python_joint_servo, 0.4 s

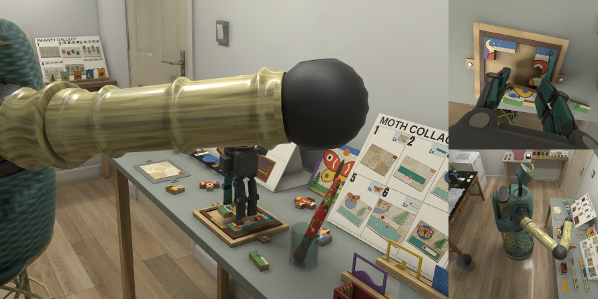R joints 110 58 61 129 91 74 -100, 568 -226 862, 0 1 -100, -20 -98 -1, 58. Torso joints 584. Camera -67 -1032 1355, 56 76 -33, 81 -59 1
arm.servo_j([1.925, 1.004, 1.069, 2.248, 1.596, 1.294, -1.750])
arm.gripper.move(0.058)
torso.move(0.584)

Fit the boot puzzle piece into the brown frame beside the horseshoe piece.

arm.servo_j([1.922, 1.009, 1.057, 2.256, 1.580, 1.291, -1.862])
arm.gripper.move(0.053)
